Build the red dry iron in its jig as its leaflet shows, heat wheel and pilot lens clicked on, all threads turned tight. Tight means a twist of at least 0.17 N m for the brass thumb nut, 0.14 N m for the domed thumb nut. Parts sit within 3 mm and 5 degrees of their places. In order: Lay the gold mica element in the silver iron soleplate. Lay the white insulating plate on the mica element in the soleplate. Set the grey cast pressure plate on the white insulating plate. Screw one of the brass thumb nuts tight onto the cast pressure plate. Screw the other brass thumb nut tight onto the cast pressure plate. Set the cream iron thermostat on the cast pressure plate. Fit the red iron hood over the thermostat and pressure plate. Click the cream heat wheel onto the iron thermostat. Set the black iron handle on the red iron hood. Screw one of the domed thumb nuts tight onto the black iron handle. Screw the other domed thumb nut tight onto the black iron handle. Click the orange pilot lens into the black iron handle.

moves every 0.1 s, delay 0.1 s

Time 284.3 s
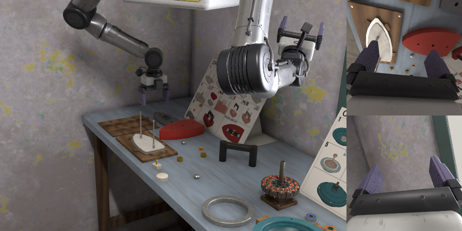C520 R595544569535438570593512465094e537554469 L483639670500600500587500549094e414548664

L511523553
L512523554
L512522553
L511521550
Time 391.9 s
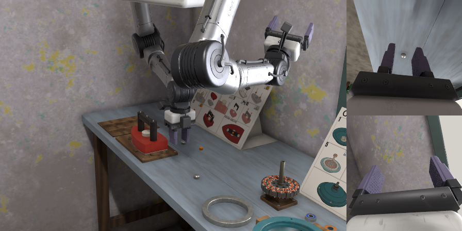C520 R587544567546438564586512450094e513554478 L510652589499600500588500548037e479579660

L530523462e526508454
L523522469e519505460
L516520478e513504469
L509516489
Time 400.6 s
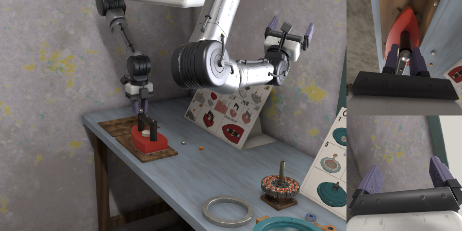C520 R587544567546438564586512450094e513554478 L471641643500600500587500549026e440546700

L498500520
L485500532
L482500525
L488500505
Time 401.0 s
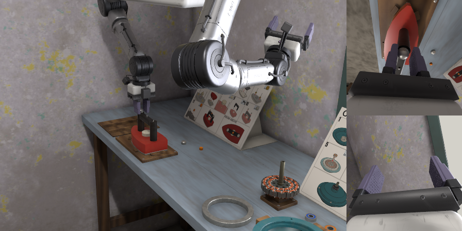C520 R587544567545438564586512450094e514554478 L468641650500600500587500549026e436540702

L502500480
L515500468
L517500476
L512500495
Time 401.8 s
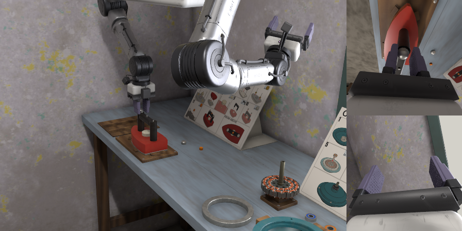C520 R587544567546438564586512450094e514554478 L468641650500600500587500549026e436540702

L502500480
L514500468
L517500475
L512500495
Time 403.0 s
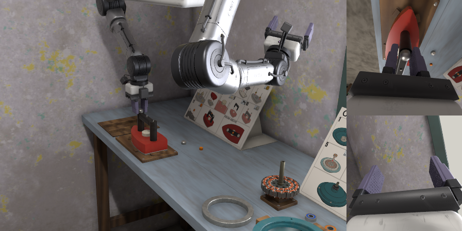C520 R587544567546438564586512450094e513554478 L470641643500600500587500549026e439546700

L499500519
L486500532
L482500525
L487500506
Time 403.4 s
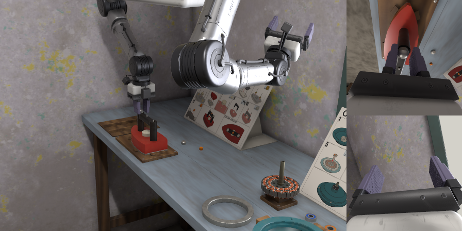C520 R587544567546438564586512450094e514554478 L468641650500600500587500549026e435540702

L502500480e507511495
L515500467e518522492
L518500475
L512500495
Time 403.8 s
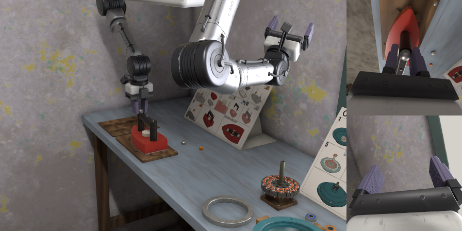C520 R587544567546438564586512450094e513554478 L471641643500600500587500549026e439546700

L498500520
L486500533
L485500527
L491500511
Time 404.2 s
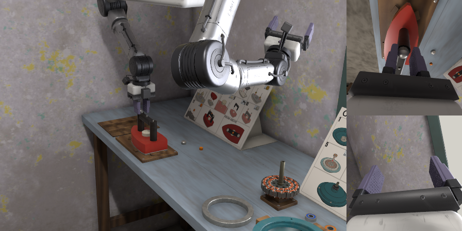C520 R587544567546438564586512450094e514554478 L468641650499600500587500549026e435540702

L497500500
hold
hold
hold
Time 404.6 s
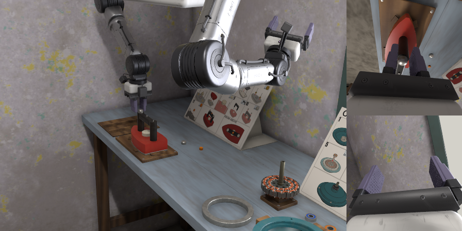C520 R587544567546438564586512450094e513554478 L467641651500600500587500549026e435540702

L497500499
L496500495
L505500481
L516500468e518522491
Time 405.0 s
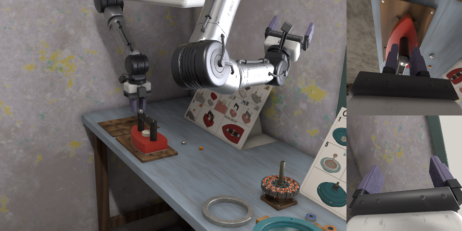C520 R587544567546438564586512450094e513554478 L466641650500600501587500549027e435541701

L518500474e519518494
L513500494
L498500520
L485500532
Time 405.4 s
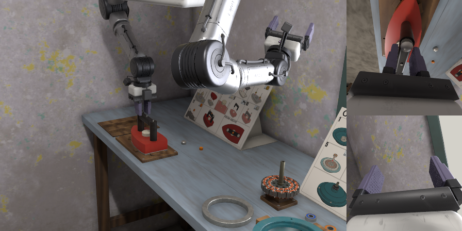C520 R587544567546438564586512450094e514554478 L472641643500600500587500549027e439544701

L482500525
L487500507
L502500480
L515500467
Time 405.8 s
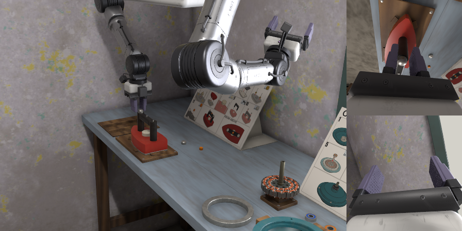C520 R587544567545438564586512450094e514554478 L466641651500600500587500549026e434540702

L518501474
L513501494e513506500
L498500520e499488508
L486499533e487478510
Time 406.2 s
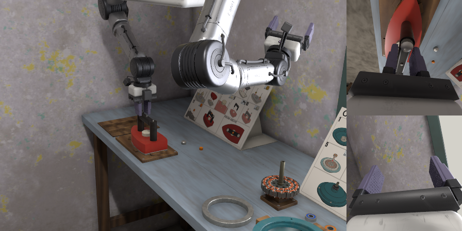C520 R587543567546438564586512450094e513554478 L472641643500600500587500549027e439544701

L481500525
L487500507
L502500481
L514500469
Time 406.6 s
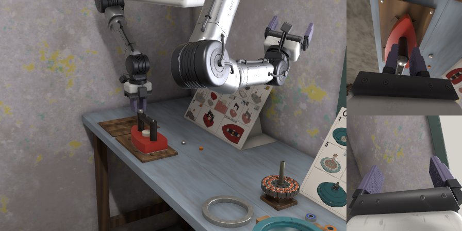C520 R587544567545438564586512450094e514554478 L466641651500600500587500549026e435540702

L511500480
L501500503
L496500513
hold
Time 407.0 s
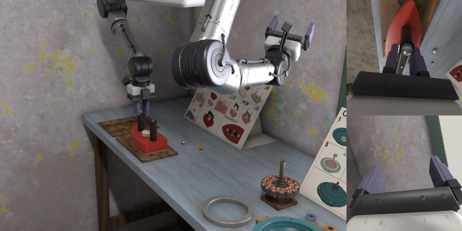C520 R587544567546438564586512450094e514554478 L469641646500600500587500549026e437543701

hold
hold
L500500500500500500485
hold
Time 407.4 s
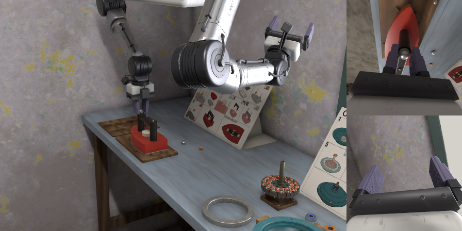C520 R587544567546438564586512450094e514554478 L469641647500600500587500549026e437543701

L500500499
hold
hold
hold
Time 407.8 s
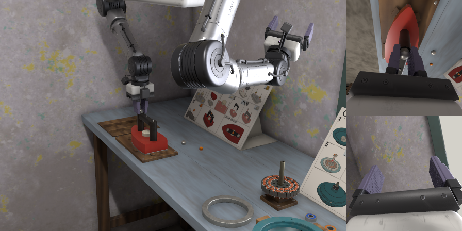C520 R587544567546438564586512450094e514554478 L469641647500600500587500549019e437543701

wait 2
L500500500500516500500
L500500500500532500500
L500500500500541500500e510499505
L500500500500542500500e503500501
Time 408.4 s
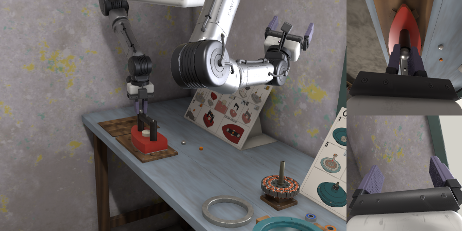C520 R587544567546438564586512450094e513554478 L469641647500600500599500515019e440542702

L500500500500542500500e498501499
L500500500500541500500e500500500
L501500500500541500500e501500500
L501500500500539499500e498500499
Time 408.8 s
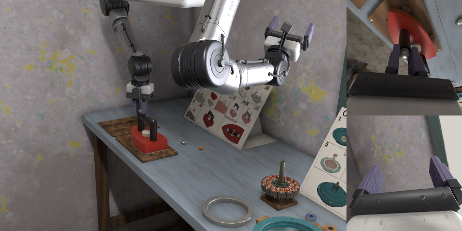C520 R587543567546438564586512450094e513554478 L469641647500600500591500458020e440542702

L501500500500525499500
L501500500500510500500
hold
hold
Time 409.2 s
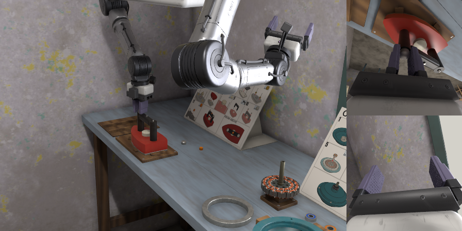C520 R587544567546438564586512450094e514554478 L469641647500600500579500439019e440542702

L501500500500511500500
L501500500500522500500e502500500
L501500500500528499500e499500499
L500500499500526499500e498500499
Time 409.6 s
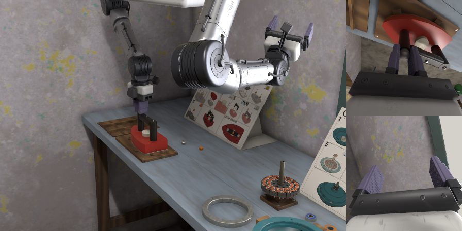C520 R587544567546438564586512450094e514554478 L469641647500600500562500422020e440542702

L500500499500517500500
hold
L501500499500502500500
hold
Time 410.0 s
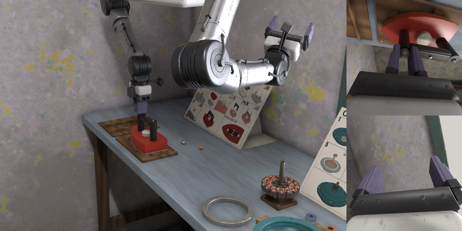C520 R587544567546438564586512450094e514554478 L469641647500600500550500413020e440542702

L501500499500500500510
L501500499500500500506
hold
hold
hold
